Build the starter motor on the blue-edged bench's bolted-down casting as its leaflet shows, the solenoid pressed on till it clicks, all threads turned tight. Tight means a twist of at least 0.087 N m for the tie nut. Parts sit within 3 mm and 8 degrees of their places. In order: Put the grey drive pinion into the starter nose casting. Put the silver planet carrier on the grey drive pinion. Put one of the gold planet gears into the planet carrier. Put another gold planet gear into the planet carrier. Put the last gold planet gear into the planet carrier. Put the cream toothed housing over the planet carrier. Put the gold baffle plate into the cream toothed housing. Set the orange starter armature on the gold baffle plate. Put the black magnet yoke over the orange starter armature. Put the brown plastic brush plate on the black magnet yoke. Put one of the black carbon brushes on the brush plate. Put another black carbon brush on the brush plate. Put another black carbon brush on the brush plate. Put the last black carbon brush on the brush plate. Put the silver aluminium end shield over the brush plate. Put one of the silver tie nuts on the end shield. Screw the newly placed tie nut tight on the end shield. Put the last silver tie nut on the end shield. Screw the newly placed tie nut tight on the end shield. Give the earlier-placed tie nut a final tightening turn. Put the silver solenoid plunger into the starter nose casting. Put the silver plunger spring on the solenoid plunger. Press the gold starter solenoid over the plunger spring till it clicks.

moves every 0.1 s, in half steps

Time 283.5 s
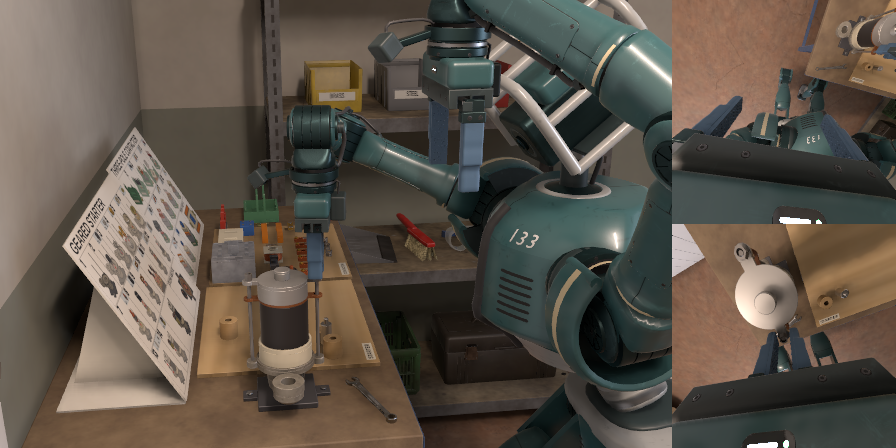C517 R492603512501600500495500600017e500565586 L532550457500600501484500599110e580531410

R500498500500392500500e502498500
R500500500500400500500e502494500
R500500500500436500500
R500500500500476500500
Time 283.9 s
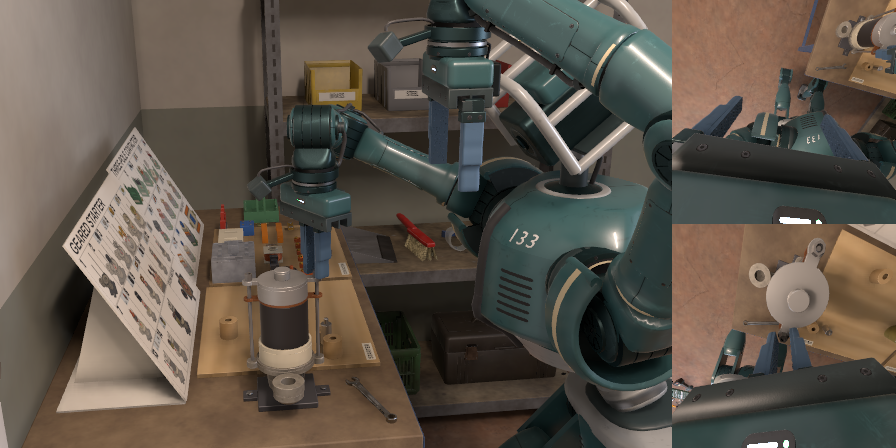C517 R492603512501600500435501576017e500564586 L532550457500600501485500599110e580531410

hold
hold
R500500500500516500483
R500500500500536500500
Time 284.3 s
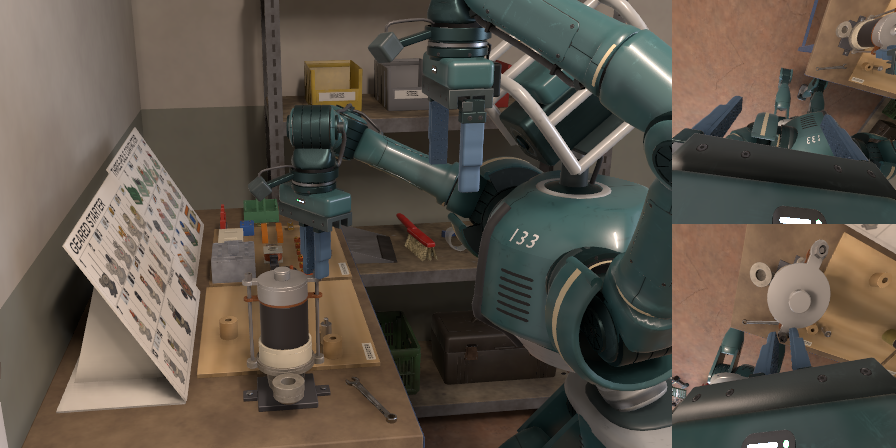C517 R492603512501600500436501577012e500564586 L532550457500600501484500599110e580531410

R500500500500564500500e510482502
R500500502500588500500
R500500502500600500500
R500500502500602500500e514474502
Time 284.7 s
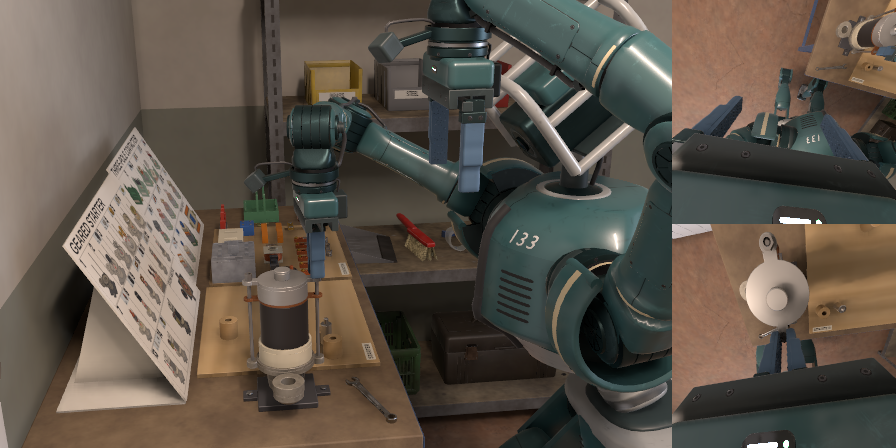C517 R492603512501600500489500599009e502561586 L532550456500600501484499599110e580531411

R500500502502600500500
R500500500502602500500
R500500500500602500500e514474500
R500500500500602500500
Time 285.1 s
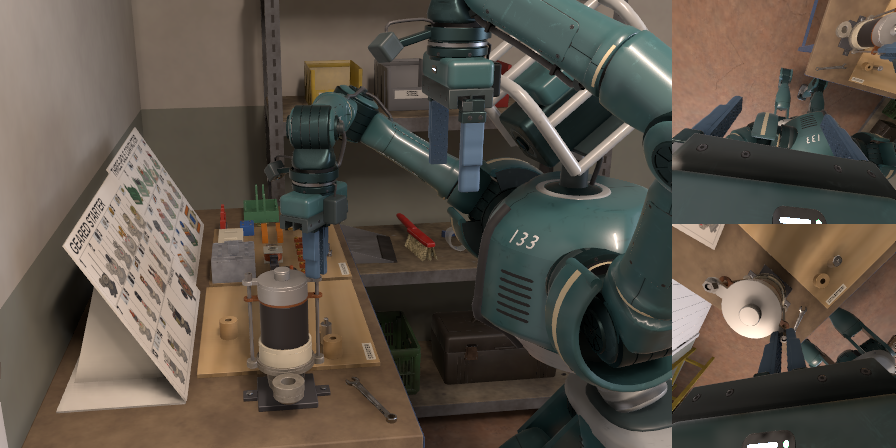C517 R492603512501600500559499581009e505555586 L532550457500600501485500599110e580531411

R500500500500600500500
R500500500500602500500e518472498
R500500500500602500500
R500500500502602500500
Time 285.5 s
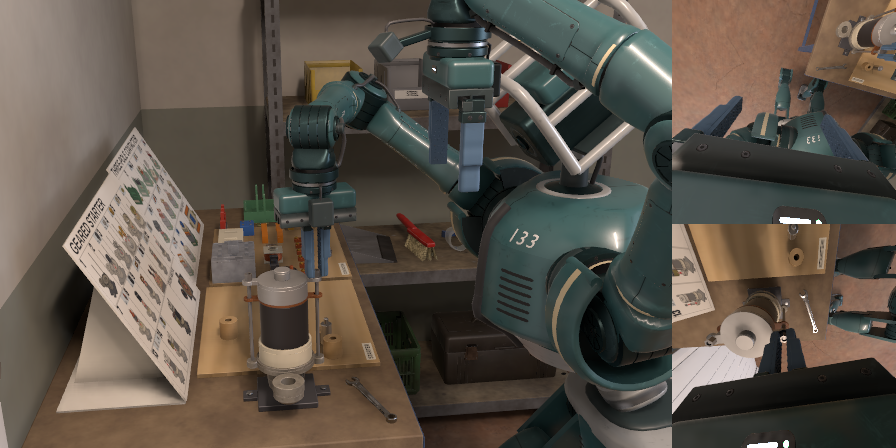C517 R492603512501600500598499519009e509550586 L532550457500600501484500599110e580531410

R500500500502602500500e522470494
R500500500500602500500
R500500500500600500500
R500500500502596500500e524472490
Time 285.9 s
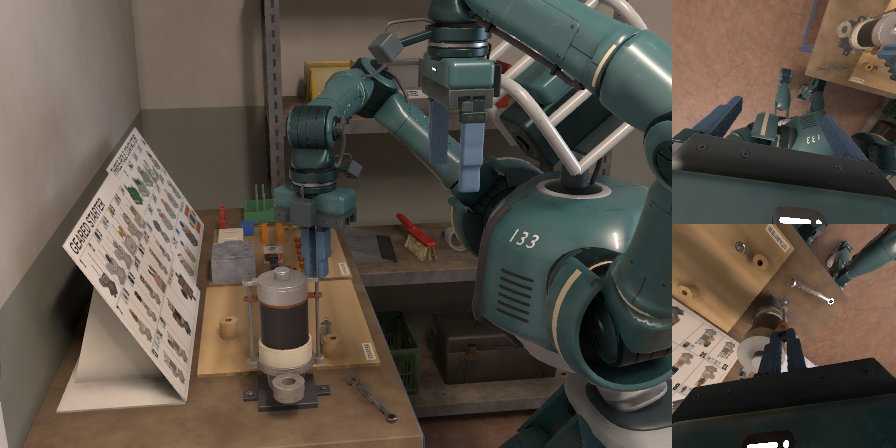C517 R492603512502600500585498448009e513544585 L532550457500600501484499599110e580531410

R500500500502574500500
R500500500502552500500
R500500500500538500500
R500500500500536500500
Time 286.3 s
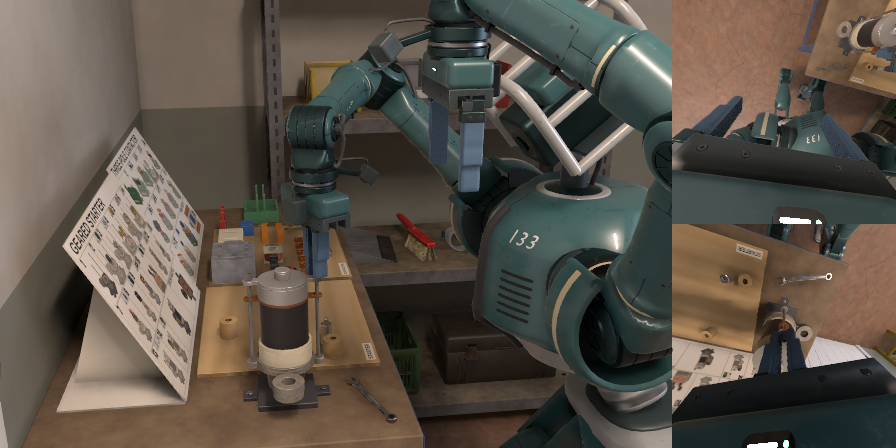C517 R492603512502600500555499416009e516540584 L532550457500600501484499599110e580531411

R500500500500536500500
R500500500500534500500
R500500500500534500500
R500500500502536500500
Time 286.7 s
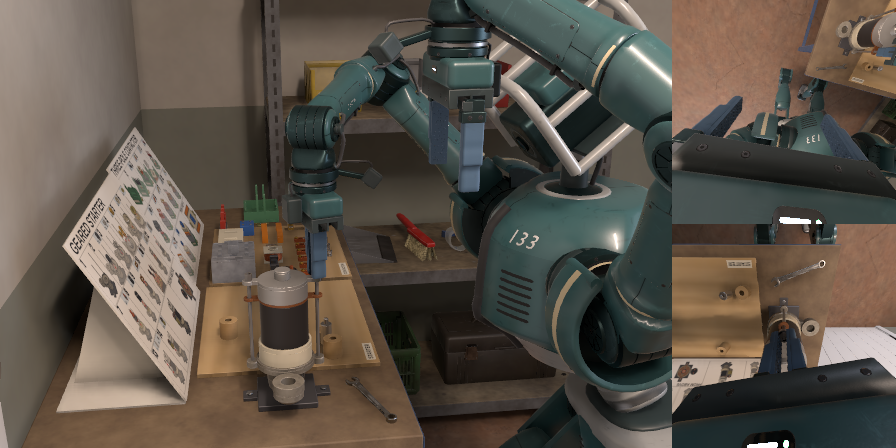C517 R492603512501600500531499405009e518539583 L532550457500600501484499599110e580531411

R500500500502536500500e514484492
R500500500500536500500
R500500500500536500500
R500500500500536500500
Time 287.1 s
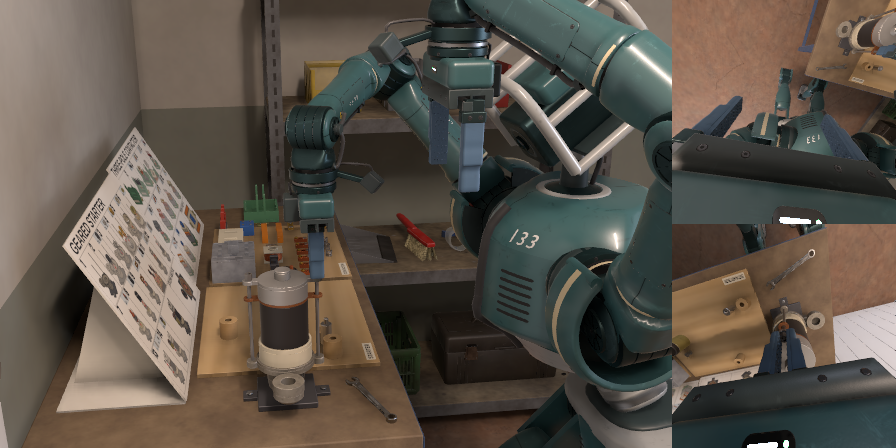C517 R492603512502600500505500400009e520536581 L532550457500600501484500599110e580531410

R500500500500536500500
R502500500500534500500
R502500500502534500500
R502500500502534500500
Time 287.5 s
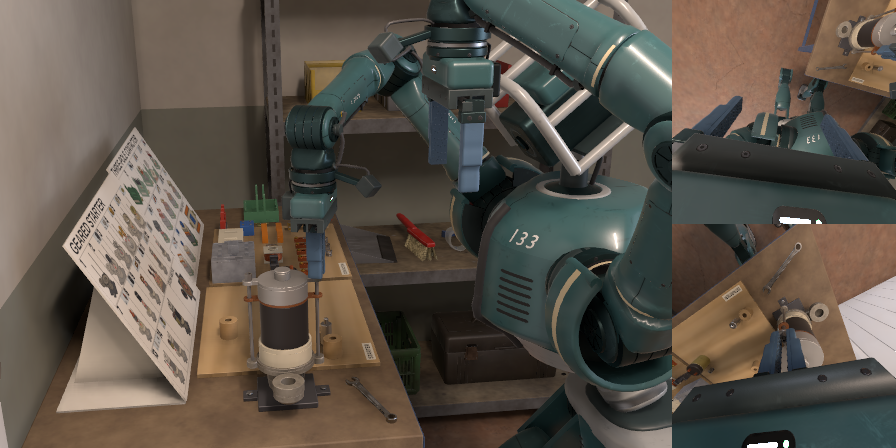C517 R492603512501600500480500402009e522534580 L531550457501600501484500599110e580531410

R502500500500526500500
R502500500500518500500
R502500500500514500500
R502500500500512500500
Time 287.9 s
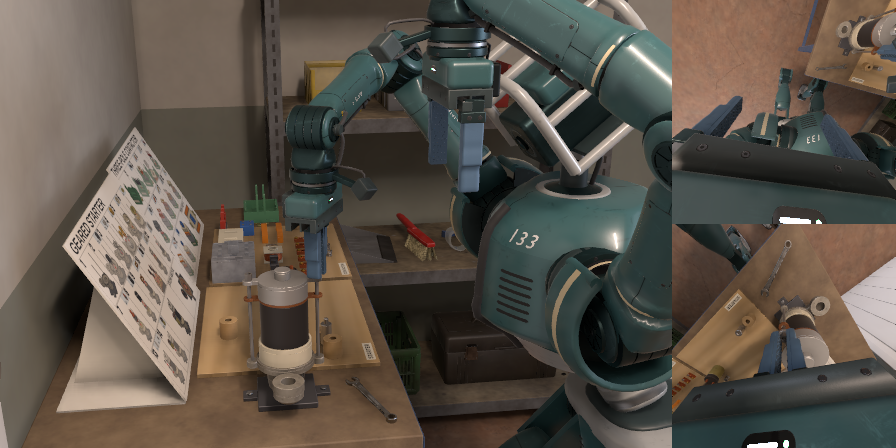C517 R492603512501600500465500406009e524533579 L532550457500600501484499599110e580531410

R502500500500512500500
R502500500502512500500
R502500500502512500500e496504502
R502500500500510500500
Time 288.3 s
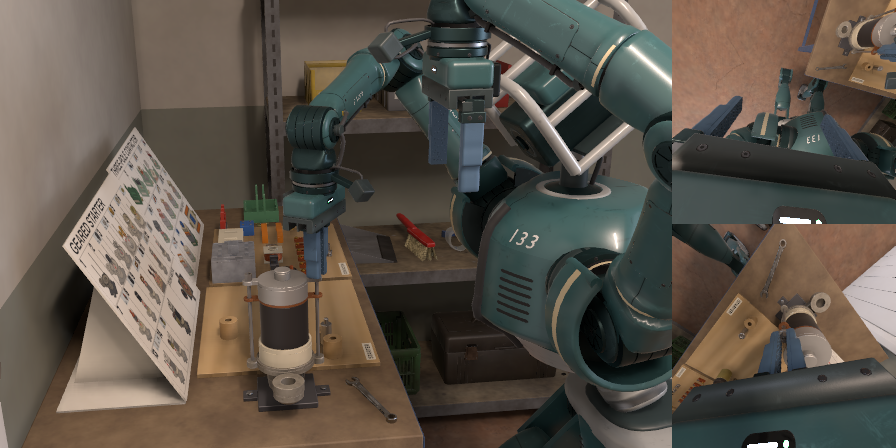C517 R492603512501600500457501410009e524533579 L532550457500600501484499599110e580531410

R502500500500510498500
R502500500500512498500
R502500500500512500500
R502500500500512500500
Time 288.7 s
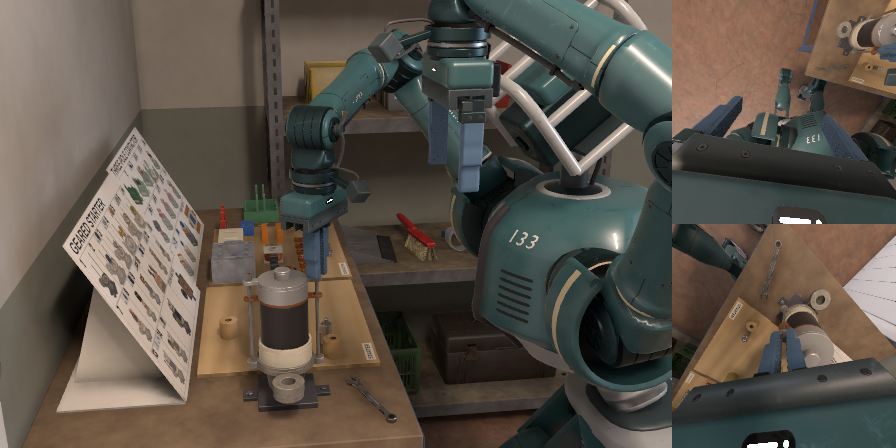C517 R492603512501600500450500414009e524533579 L532550457500600501484499599110e580531411

R502500500500512500500
R500500500500496500500
hold
hold
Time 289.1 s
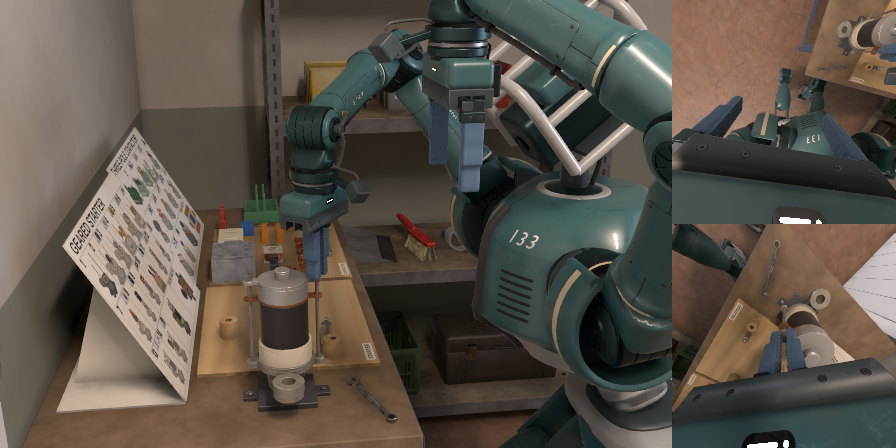C517 R492603512501600500449500414009e524533579 L532550457500600501484500599110e580531411

hold
hold
R500500500500516500500e496502502
R500500500500530500500e494506504
R500500500500538500500
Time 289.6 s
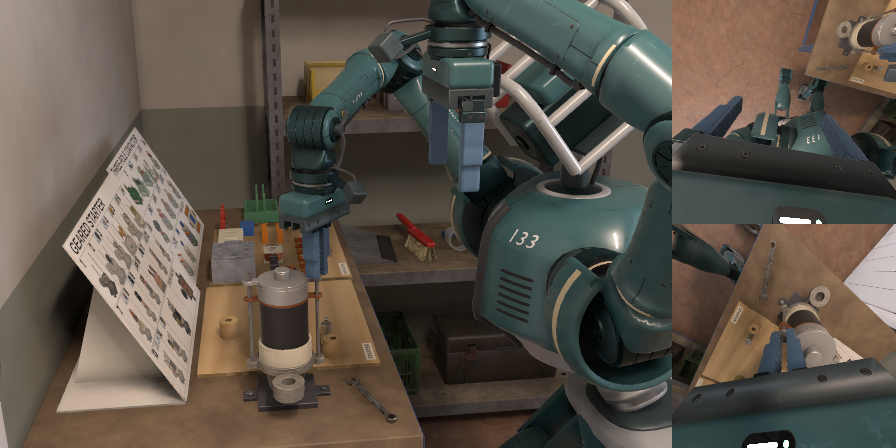C517 R492603512501600500441500420009e523533580 L532550457500600501484500599110e580531410

R500500500500536500500
R500500500500524500500
hold
R500500500500504500500
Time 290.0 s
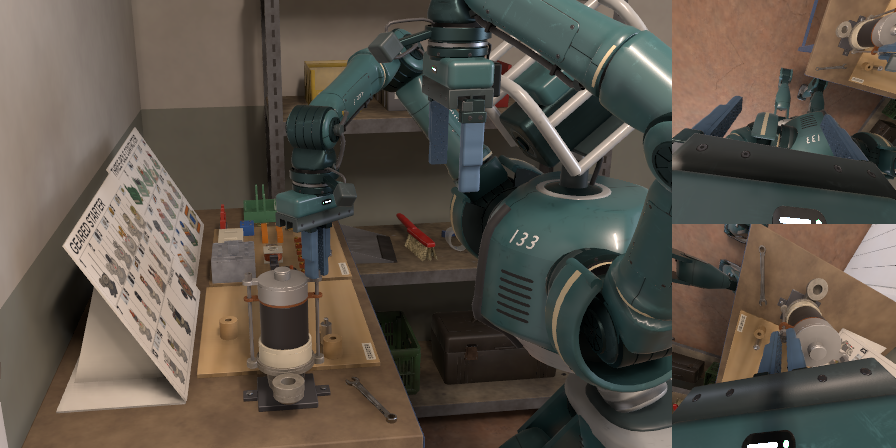C517 R492603512501600500428500431009e524532579 L532550457500600501484499599110e580531411

hold
hold
R500500500500500500510
hold
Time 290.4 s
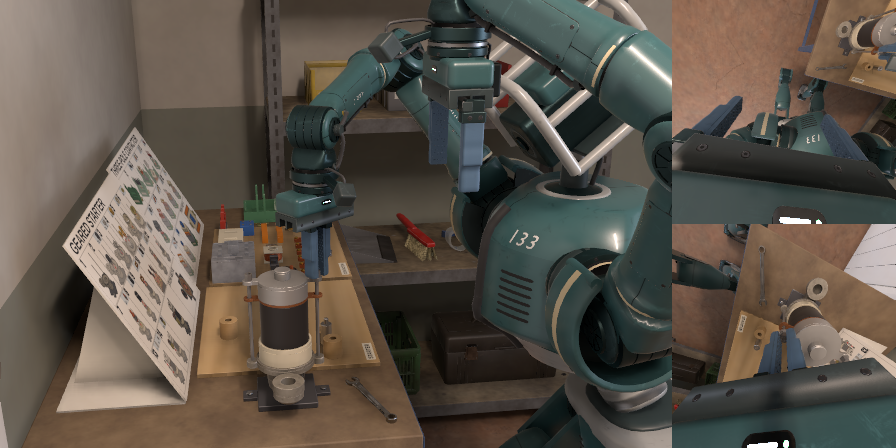C517 R492603512501600500428500431009e524532579 L532550457500600501484499599110e580531411

hold
hold
R500500500500494500500
R500500500500458500500
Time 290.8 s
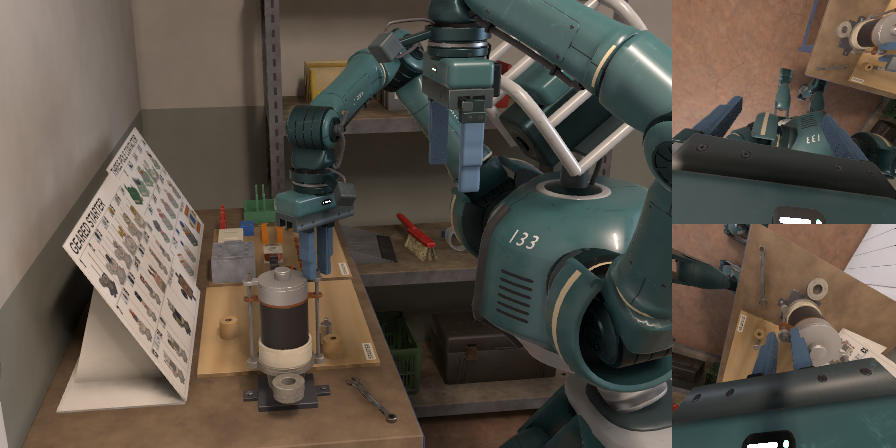C517 R492603512501600500429500430019e524532579 L532550457500600501484499599110e580531411

R500500500500420500500
R498500502500400500500
R498500502500398500500
R500500500500396500500
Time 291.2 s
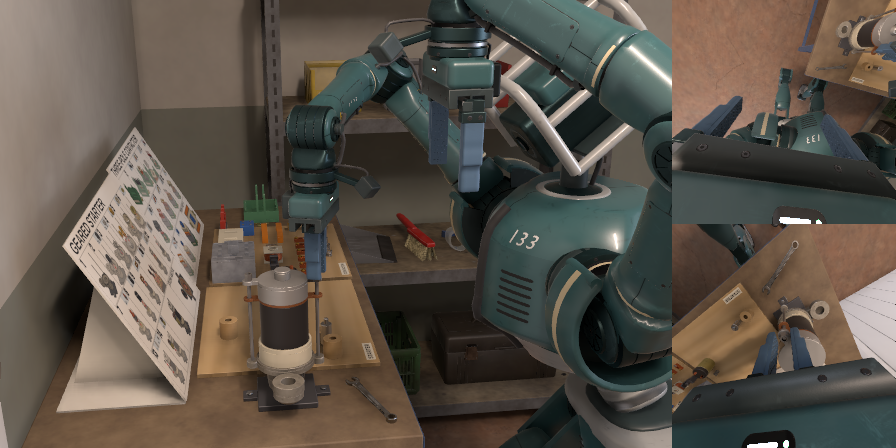C517 R492603513501600500486500401019e518538583 L532550457500600501484499599110e580531411

R500500498500398500500e476526510
R500500500500398500500
R500500500500398500500
R500500500500396500500
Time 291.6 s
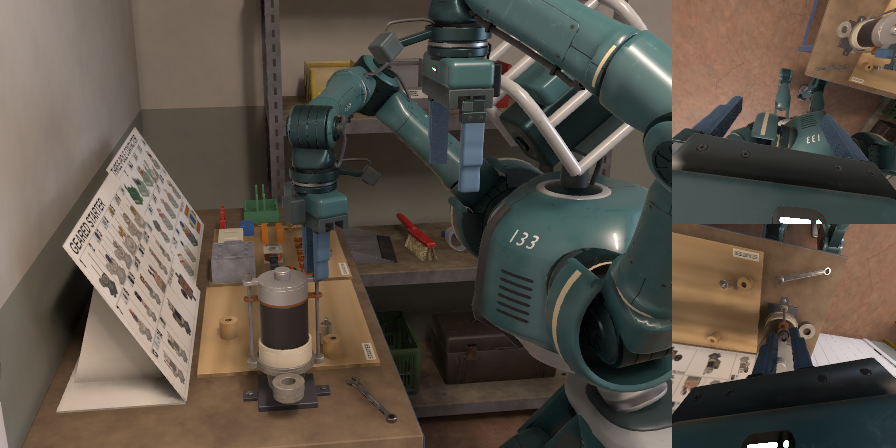C517 R492603512501600500558500419019e513545585 L532550457500600501484499599110e580531411

R500500500500396500500e480526508
R500500500500396500500
R500498500500404500500
R500484500500438500500
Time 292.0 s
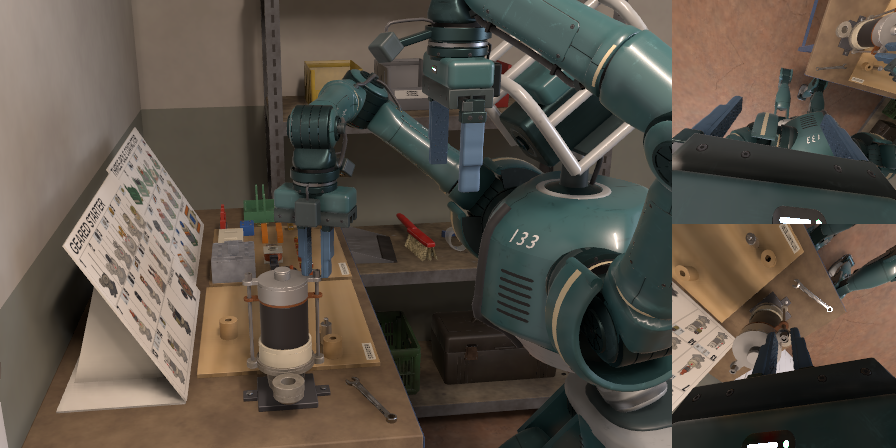C517 R492603512501600500598499479019e508550586 L532550457500600501484500599110e580531410

R498466500500476500500
R498448500500484500500
R494440500500476500500e512482490
R488436498500470500500
